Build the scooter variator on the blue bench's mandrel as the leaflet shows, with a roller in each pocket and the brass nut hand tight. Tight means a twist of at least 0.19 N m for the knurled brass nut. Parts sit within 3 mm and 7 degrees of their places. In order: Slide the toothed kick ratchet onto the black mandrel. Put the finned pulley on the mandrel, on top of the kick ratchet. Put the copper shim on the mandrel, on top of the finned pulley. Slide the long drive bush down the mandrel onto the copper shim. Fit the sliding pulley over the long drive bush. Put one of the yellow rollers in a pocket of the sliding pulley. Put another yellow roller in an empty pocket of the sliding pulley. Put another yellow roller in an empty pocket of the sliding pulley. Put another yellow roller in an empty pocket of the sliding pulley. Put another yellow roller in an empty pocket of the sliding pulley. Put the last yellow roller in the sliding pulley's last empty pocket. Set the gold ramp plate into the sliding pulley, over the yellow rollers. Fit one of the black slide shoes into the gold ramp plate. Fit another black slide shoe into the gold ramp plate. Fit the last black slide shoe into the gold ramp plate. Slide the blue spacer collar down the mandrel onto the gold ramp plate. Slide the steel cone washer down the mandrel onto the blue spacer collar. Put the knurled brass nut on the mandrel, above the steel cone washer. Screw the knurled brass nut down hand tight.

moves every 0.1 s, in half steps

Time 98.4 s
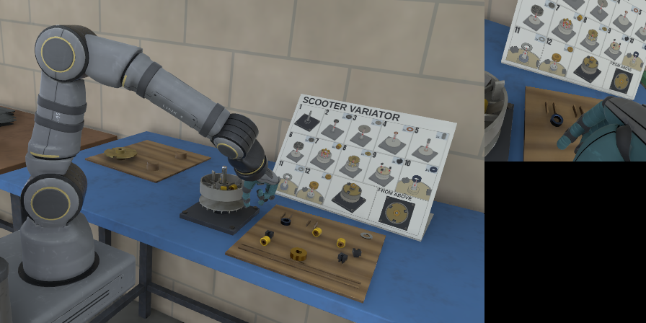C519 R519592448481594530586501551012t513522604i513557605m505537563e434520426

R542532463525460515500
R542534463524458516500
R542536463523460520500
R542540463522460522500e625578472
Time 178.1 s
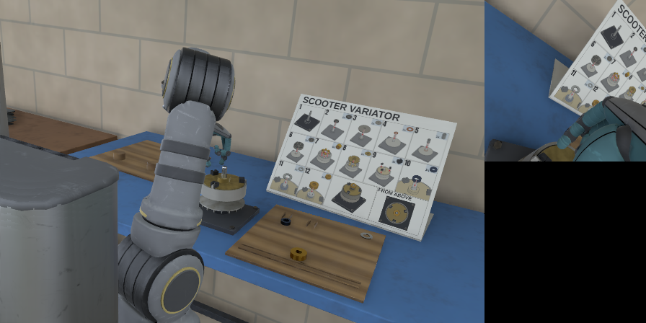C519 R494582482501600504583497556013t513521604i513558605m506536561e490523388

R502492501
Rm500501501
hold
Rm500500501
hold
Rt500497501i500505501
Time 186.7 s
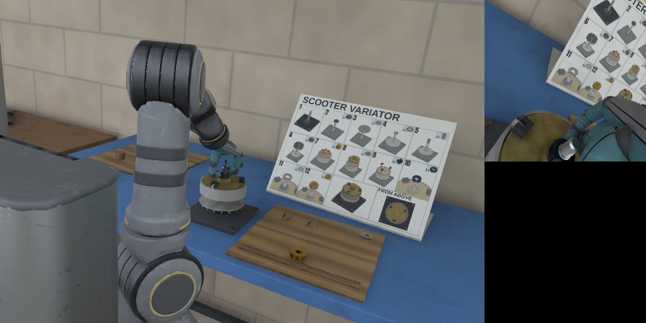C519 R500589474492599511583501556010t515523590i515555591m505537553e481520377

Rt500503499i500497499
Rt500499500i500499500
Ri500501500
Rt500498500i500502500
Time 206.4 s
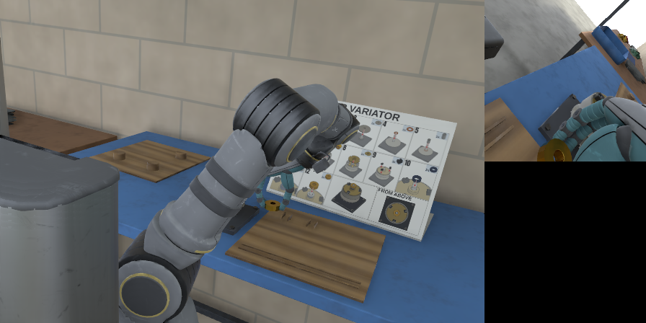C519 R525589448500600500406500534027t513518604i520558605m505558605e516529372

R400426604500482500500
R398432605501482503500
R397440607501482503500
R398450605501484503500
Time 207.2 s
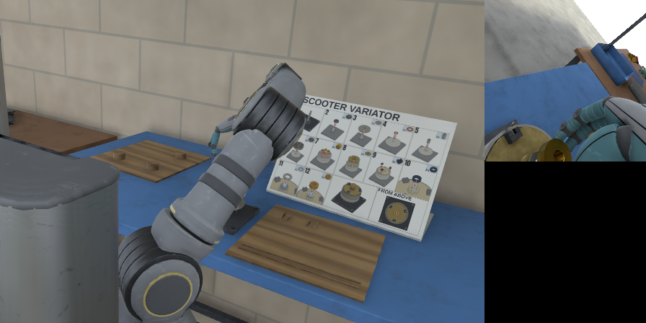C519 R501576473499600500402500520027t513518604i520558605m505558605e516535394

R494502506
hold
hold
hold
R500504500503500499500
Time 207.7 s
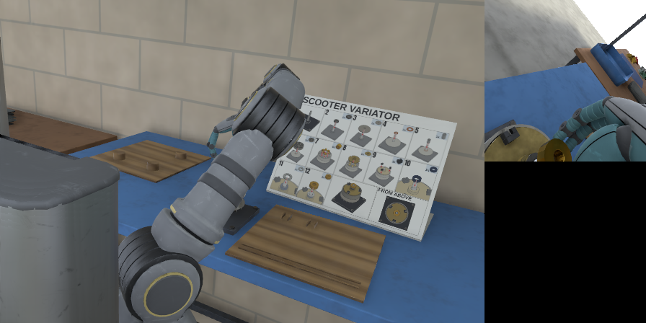C519 R500577474499600500402499519027t513518604i520558605m505558605e516535395

R500510500
R500514500
R501518498
R501520498
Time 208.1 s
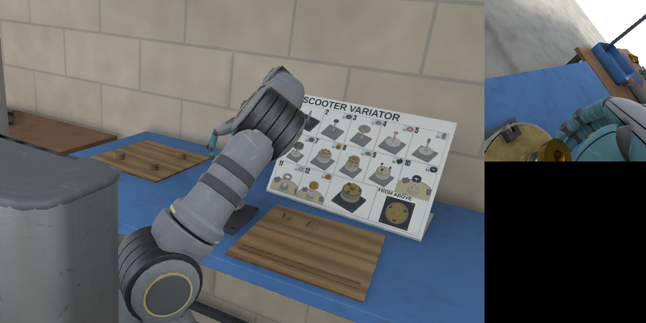C519 R500578474500600501402500519027t513518604i520558605m505558605e516535394

R501520498
hold
R502508501
hold
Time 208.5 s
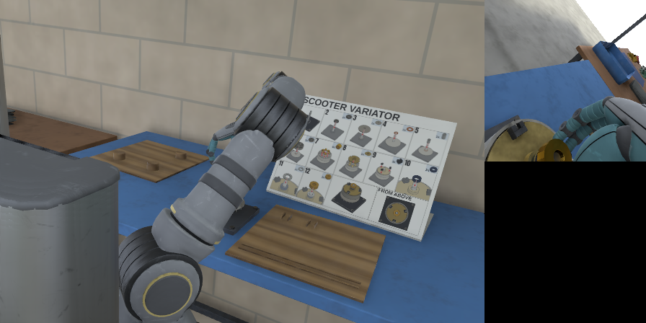C519 R500581474500600501402500519027t513518604i520558605m505558605e516535394

hold
R500500500
hold
R500500500500506500500t501516496
R500500500502538501500t501517496i499492498m500493497
R500500500502576501500
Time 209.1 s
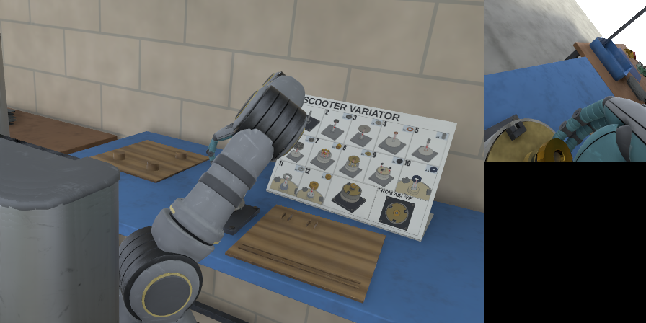C519 R500581474500600502404500527027t512518604i520558605m505558605e516535393

R500498500501610503500
R500498500499626502500
R500500500499632504500
R500500500501634503500
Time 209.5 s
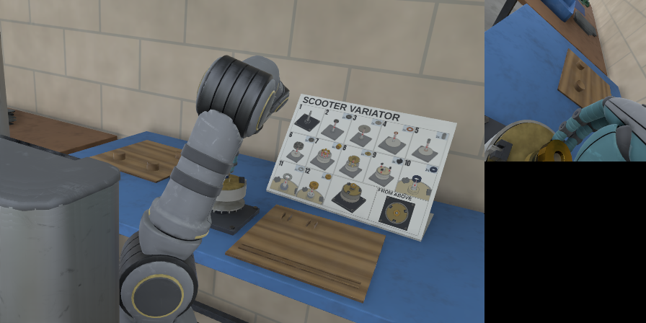C519 R500581474500600501431499573027t511518604i520557605m505558605e503524381

R502500501501636503500t504517496
R502500501501636503500e304488481
R502500501501636503500
R502498501501634503500e298540519
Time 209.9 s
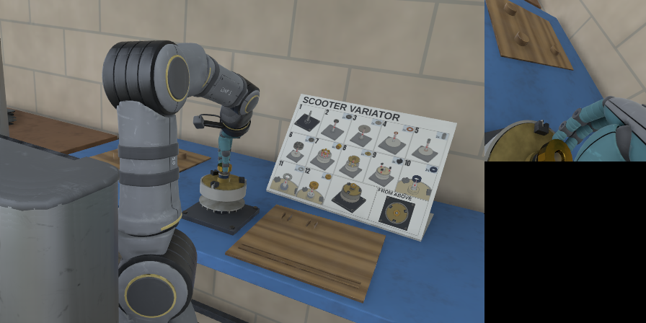C519 R500581474500600501503499600027t511519604i520557605m505559605e475520376

R500500500501634503500t505516496m500492498
R500500500502628501500
R500502500500596500500
R500502500500558500500
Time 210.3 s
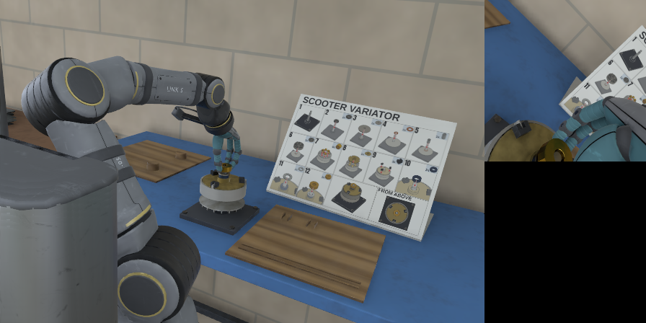C519 R500581474500600502560498580027t512519604i520558605m505559605e447530383

R500500500500526500500
hold
hold
hold
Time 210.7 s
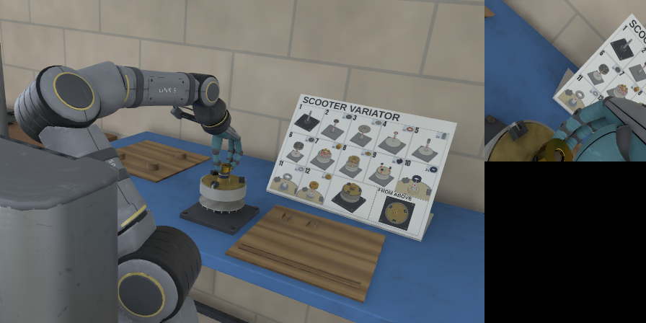C519 R500581474500600502566498575027t512519604i520558605m505559605e444533385

R500500500500488500500t503512498i499493499m500493498
R500500500500472500500t501504499i500498499m500498499
R500500500498438499500t500499500i500501500m500501500
R500500500498404499500t500499500i500501500m500501500
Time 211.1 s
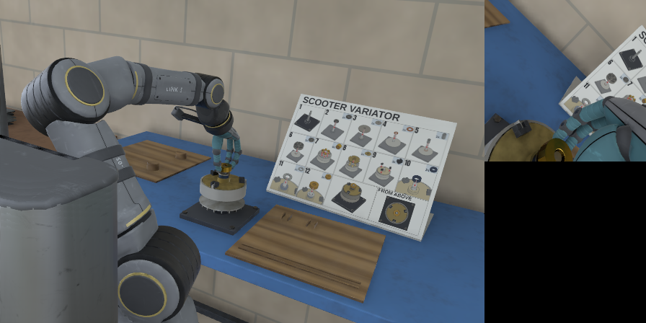C519 R500581474500600502552498585029t513518604i521559605m505561605e447530383

R500500500499378497500t500498500i500502500m500501500e676424451
R503500499501366498500t500497500i500502500m500502500
R504504501501362498500i500502500m500502500
R502504501501360498500
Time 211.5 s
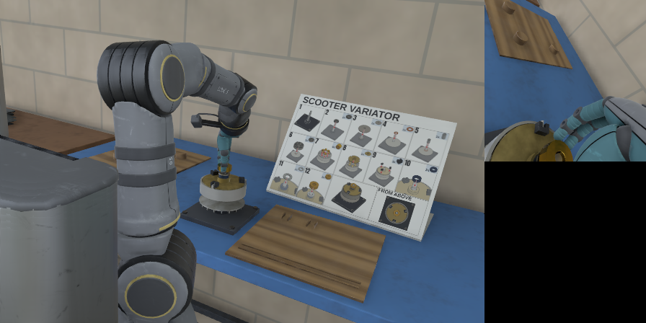C519 R499581474500600501487499599034t513516604i521562605m505563606e474520376

R504502501501360498500e709522525
R504500501501360498500i500501500
R504500501502360501500
R506500502500360500500
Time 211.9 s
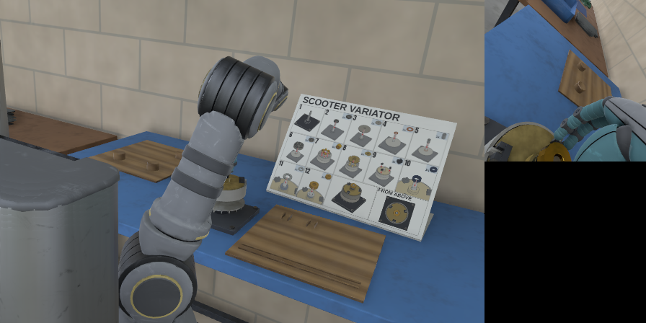C519 R499581474501600502430499572036t513515604i521563605m505563606e504524380

R506504502500360500500t500501500
R506504502499362497500
R504504501499362497500
R503504499499368497500
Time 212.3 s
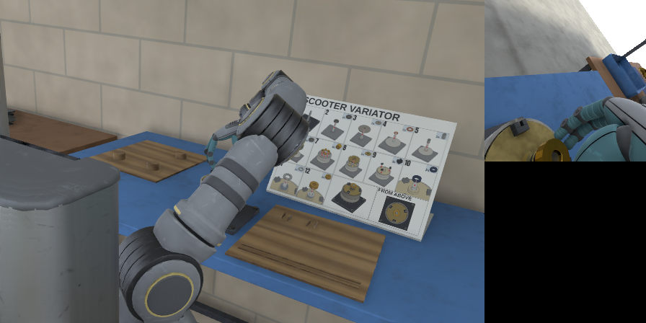C519 R500581474500600502400500507035t513515605i521563605m505563606e518538397

R501502498499402497500
R501502498498440499500
hold
Ri499500500
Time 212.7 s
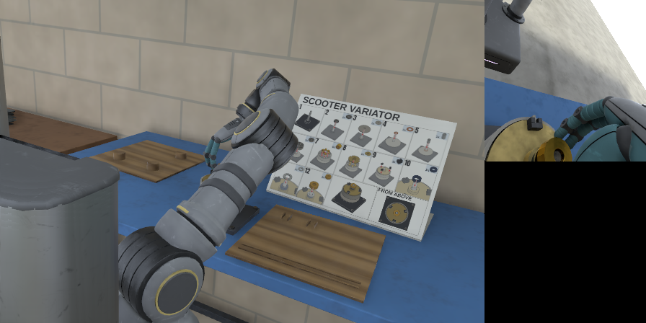C519 R500582474499600502406500465035t513515605i521563605m505563606e516546408

hold
hold
Rt500503500i500497500m500497500
Rt500505500i500495500m500494500
Rt500505500i500495500
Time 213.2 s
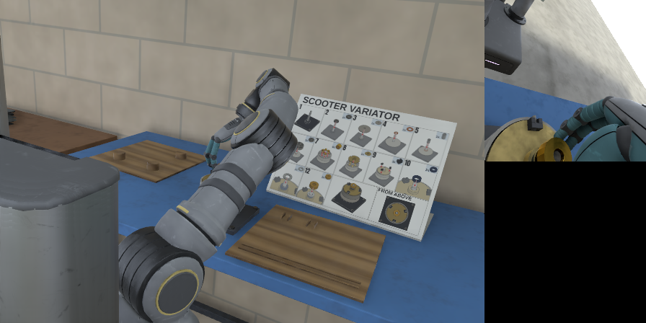C519 R500582474500600502407500464030t513517605i520560606m505560606e516546409

Rt500499500i500495500m500494500
Rt500502500i500499500m500499500
Rt500508498i500496499m500497498
Rt501516496i499494498m500495497
Rt501519496i499492498m500492497
R500498500500508500500t501517496
R500498500500542500500i499491498
R500496500500584500500
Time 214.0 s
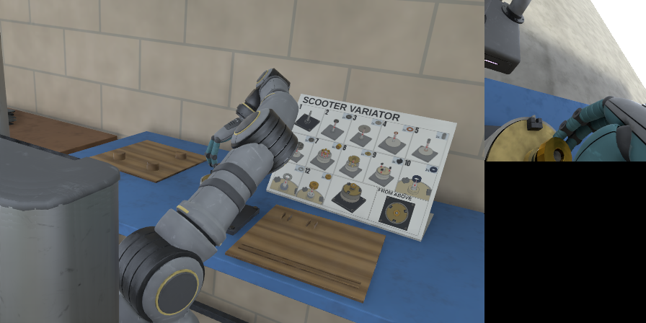C519 R500582474500600502405500468027t513519604i520559605m506558605e516546408

R501496498501618503500
R501496498501636503500
R501498498501644504500
R500498500501646504500
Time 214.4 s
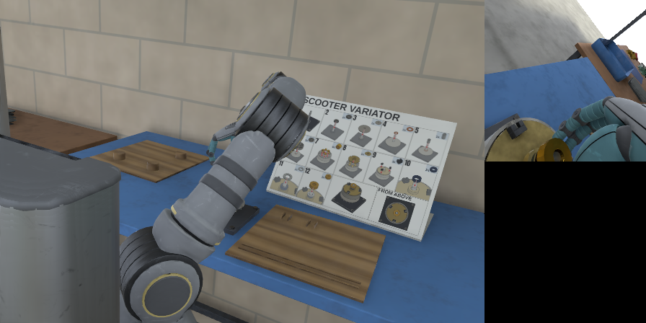C519 R500581474501600502405500530027t512518604i521558605m506558605e515533391

R500498500501646504500t503517496
R500498500501646503500
R500498500501646503500
R501498498501648503500t505518495i498493498
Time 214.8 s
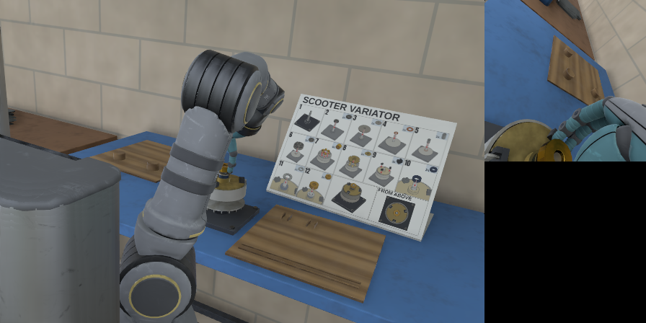C519 R500581474500600501443499582027t511518604i520557605m506558605e494521378

R501498498501648503500
R500498500501646503500e274536516
R500496500501646503500t506516496m499491497
R497498501501638503500
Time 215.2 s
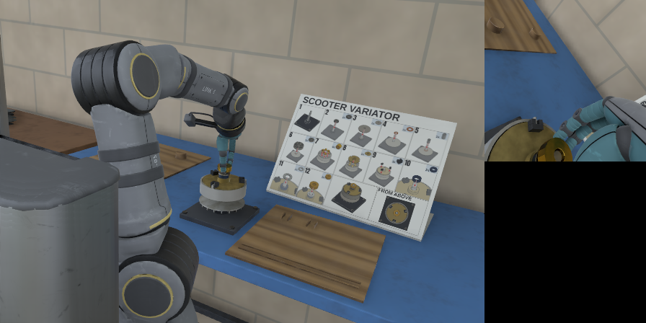C519 R500581474500600501516499599027t512520604i520559605m505559606e461523378

R497498501502604501500
R497500501500564500500
hold
hold
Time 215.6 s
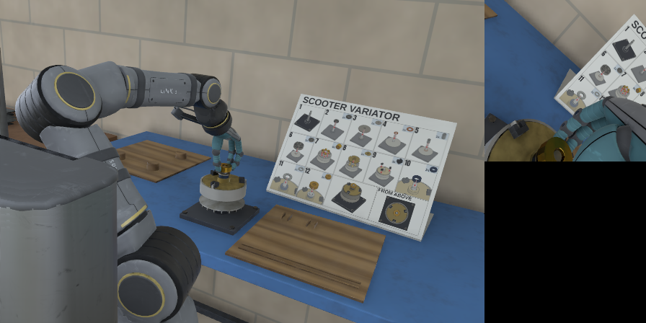C519 R500582474500600502565499576027t514519604i520559605m504558605e444534385

Rt501516496i499490498
hold
R497498501500496500500t501512497i499493498m500494498
R497496501500486500500t501504499i500498499m500498499
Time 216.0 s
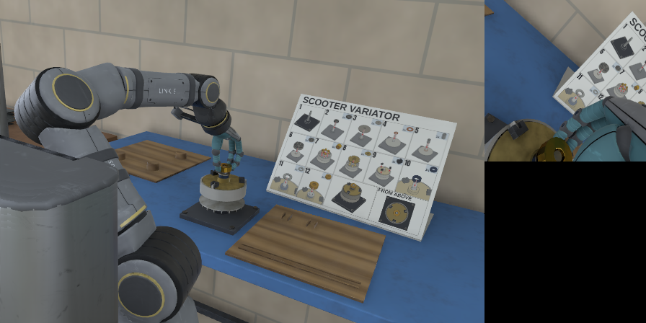C519 R500582474500600502566499575027t514519604i520559606m504558605e443534385

R497496501500470500500t501500500i500501500m500501500
R497496501500438500500t501499500i500502500m500501500
R497496501501404498500t500498500i500502500m500502500e630422450
R500498500501378498500t500498500i500503500m500502500
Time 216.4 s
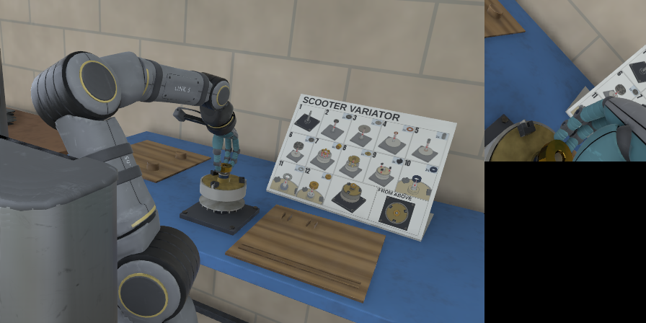C519 R500581474500600502539498592031t514517604i520561605m504561606e452528381

R503500499501366498500t500497500m500502500
R504504501501362498500t500498500
R504504501501360498500t500499500
R504504501501358498500m501501499e714524522
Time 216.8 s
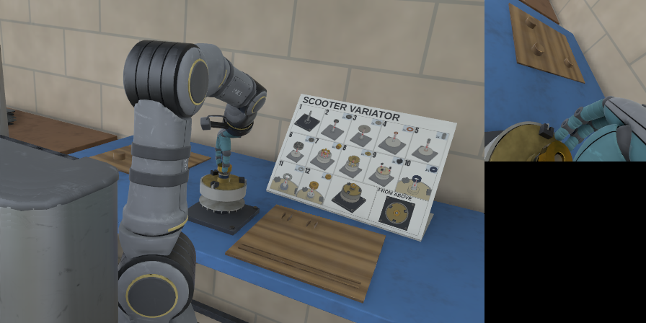C519 R499581474500600501470499595035t514515604i520563605m504562606e481519376

R504502501501358498500t499500500
R504500501501360498500m501501500
R506500500501362498500
R504502499501362498500t499501500
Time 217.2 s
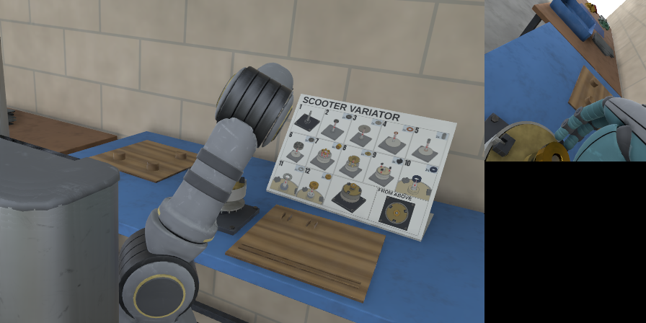C519 R500581474500600502414499550036t514515604i520563605m505564605e509527384

R504504499499360497500t499501500
R504504501499360497500
R502504501499366497500
R502502501498402499500
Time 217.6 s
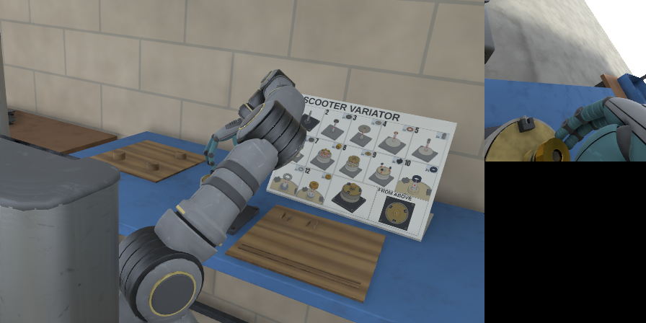C519 R500581474500600503402500481035t513515604i520563605m505564606e518541401

R501500498498442499500
R501498498
hold
hold
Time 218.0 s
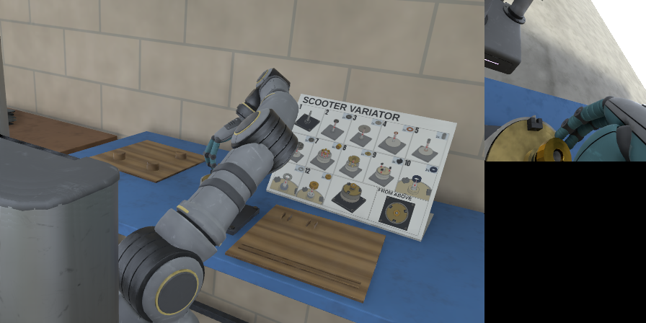C519 R500581474500600502406500465035t513515604i520563605m505564606e516546408

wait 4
R501498498
hold
hold
hold
Rt500503500i500497500m500497500
Rt500505500i500495500m500494500
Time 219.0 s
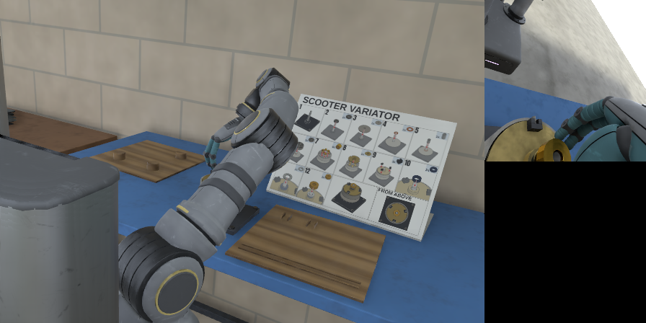C519 R500581474500600502406500465033t513516604i520562605m505562606e516546408

Ri500495500
Rt500499500i500495500m500494500
Rt500501500i500499500m500499500
Rt500508498i500497499m500497498
Rt501516496i499495498m500495497
Rt501519496i499493498m500492497
R500498500500506500500t501517496
R500498500500540500500i499492498
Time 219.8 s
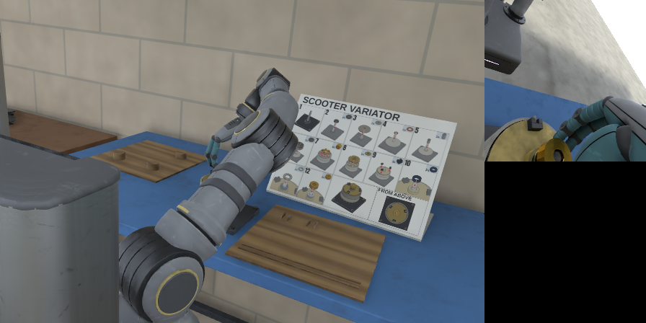C519 R500581474500600502406500465027t513519604i520558605m505558605e516546408

R501498498500582500500
R501498498499618502500
R501498498501638504500
R501498498501644504500
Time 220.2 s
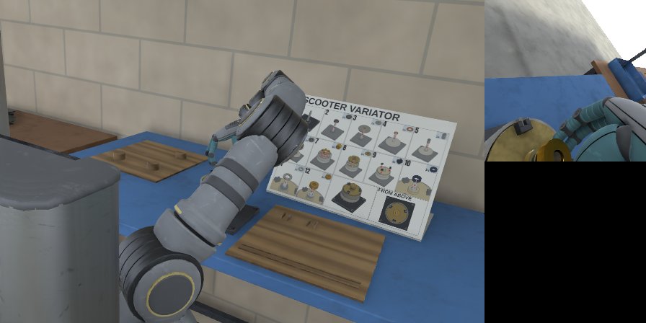C519 R500581474501600502401501512027t512519604i520558605m505558605e517537395

R500498500501646504500
R498498499501646504500
R500498500501648504500
R501498498501648503500t504517496
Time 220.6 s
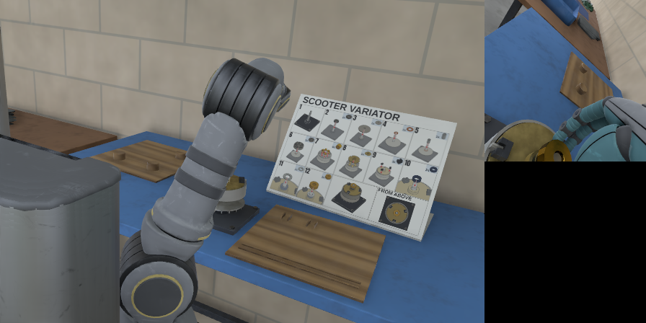C519 R500581474500600502436499577027t510519604i520558605m505558605e502523379

R501500498499648502500
R503500499499648502500e264506500
R503498499501648503500t506516496
R500498500502646501500
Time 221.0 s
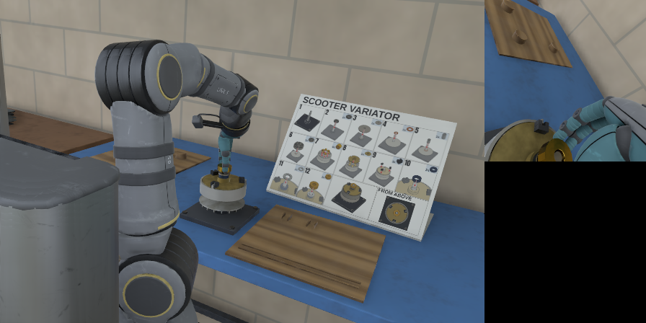C519 R500581474500600501507499600027t511520604i520559605m505560606e468521377

R500498500502640501500t505515496m499490496
R500500500502604501500e355594555
R500500500502564501500
hold
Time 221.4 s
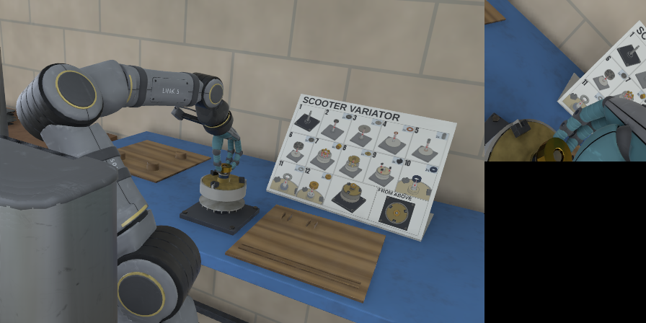C519 R500581474500600502563499578026t514520604i520559605m504559605e443534385

hold
hold
hold
R500498500500488500500t501511497i499493498m501494498
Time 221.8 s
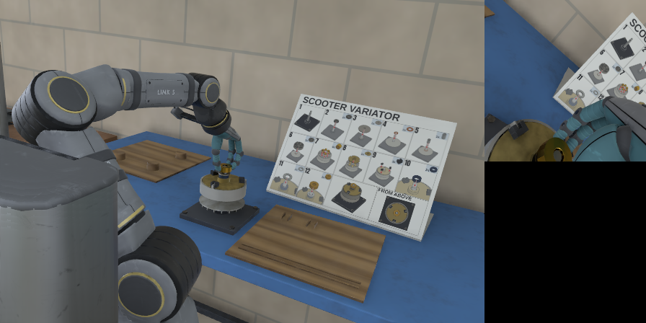C519 R500581474500600502566499575026t514520604i520559605m504559605e442535386

R500498500500472500500t500504499i500498499m500498499
R500498500501438498500t500499500i500501500m500501500
R498496499499404497500t500499500i500501500
R500498500499378497500t500498500i500502500m500501500e675414449
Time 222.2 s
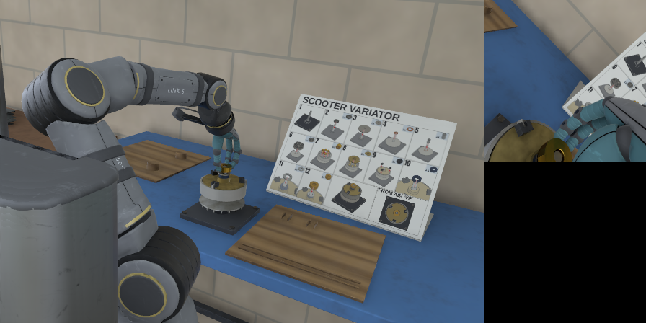C519 R500581474500600502546498589030t514518604i520561605m504561605e450529381

R503500499499366497500t500498500i500502500m500502500
R504502501501362498500t500498500i500502500
R502502501503360499500i500501500
R504502501503360499500t500499500
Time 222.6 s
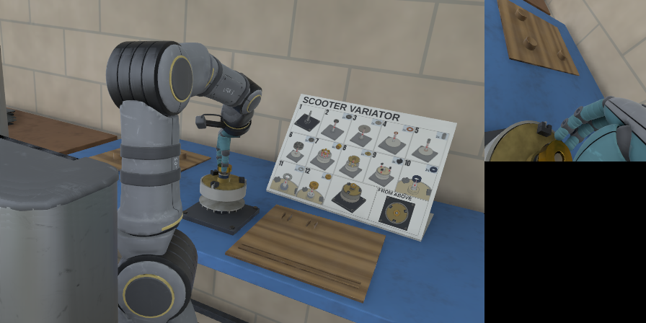C519 R500581474501600501478499598034t514517604i520563605m504563605e481520376

R504500501503360499500
R504502501501360498500t499499500m501500500
R506504502501360498500
R506504502499360497500
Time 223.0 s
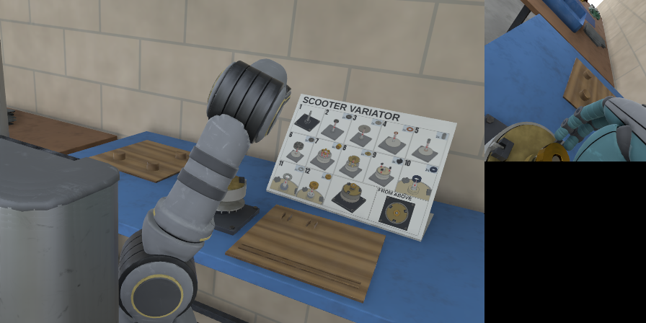C519 R499580474501600502419499558035t513515604i520563605m505563605e509527383

R504504501499360497500
R504504501499362497500
R503504499499368497500
R503502499496402499500
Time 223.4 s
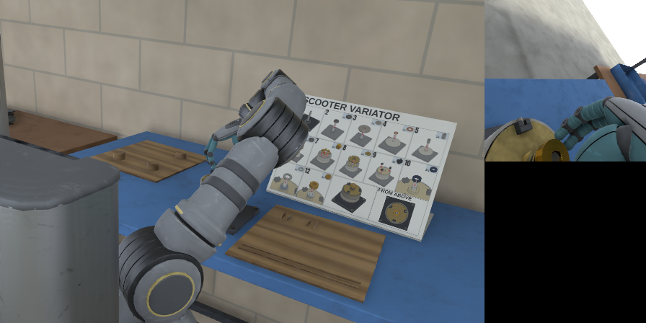C519 R500581474500600503401500490035t513515604i520563605m505563605e518541401

R501502498496440499500
hold
hold
hold
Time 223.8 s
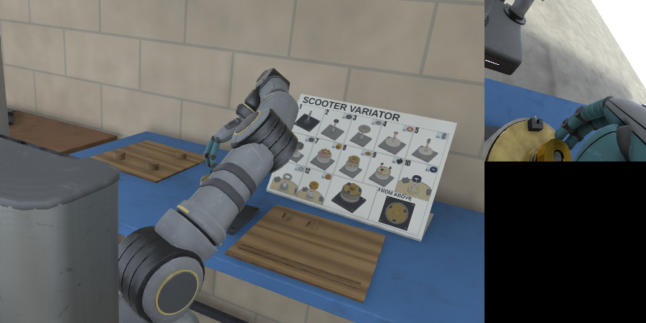C519 R500582474500600502407500464035t513515604i520563605m505563605e516546409

hold
Rt500503500i500498500m500497500
Rt500505500i500496500m500495500
Ri500496500m500495500
Rt500499500i500496500m500495500
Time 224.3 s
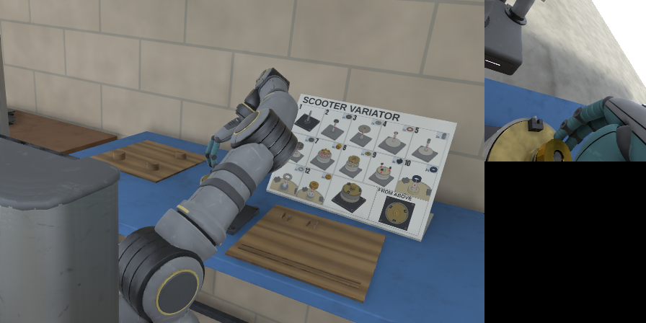C519 R500581474500600501407501464030t513517605i520559605m505559606e516546409

Ri500496500m500500499
Rt500501500i500501500m500499499
Rt500509499i499499500m500497499
Rt501515497i499496499m500494498
R502498501500508500500t501510498i499496499m500495499
R500498500502542501500t501510498i500495499m500494499
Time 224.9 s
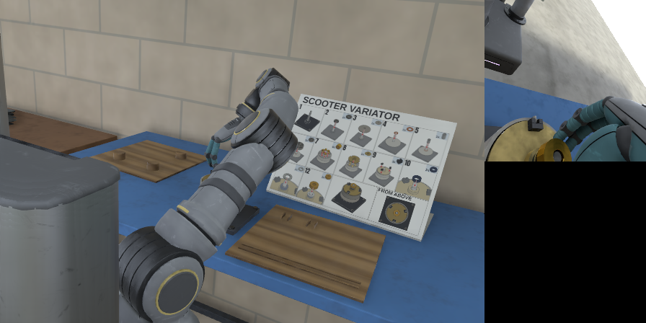C519 R500581474500600501407501465028t513518604i520559605m505558605e516546409

R500496500502584501500t501511498m500494498
R501496498501618503500e512426386
R501498498501636504500t501512498i499495499
R501498498501644504500t501514497i499494499m500493498
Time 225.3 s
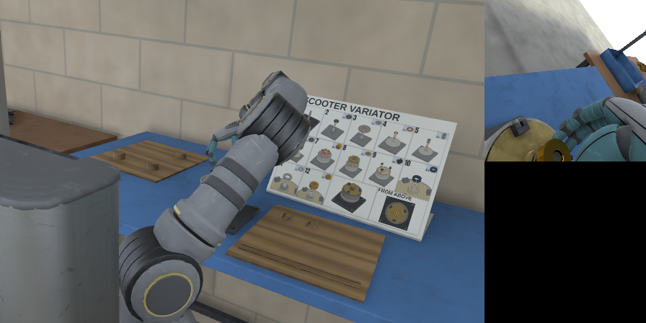C519 R500581474501600502402500521027t512518604i520558605m505558605e518537395

R501498498501646504500t502515496i499494498
R501496498501648504500t502516496i499493498m500492497
R500498500501648504500t503516496i499494498
R500498500501648504500
